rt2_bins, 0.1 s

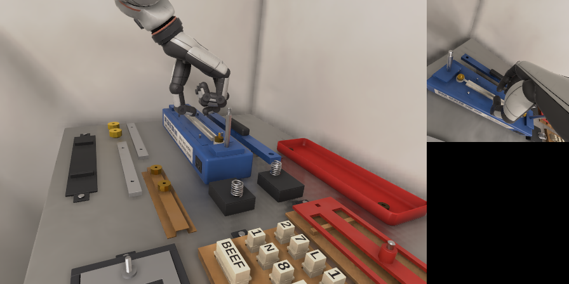R 676 44 78, -1 1 -100, 93 -37 -1, 4, tips 24 49 155, 25 85 157, 9 62 105, -14 57 94, -30 55 85. Base. Camera 270 -430 266, 64 67 -38, 73 -68 5

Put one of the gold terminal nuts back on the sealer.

0 123 124 139 128 128 128 248 128 128 128 128 128 128 128 128 128 128 128 128 128 128 128 128 128 128
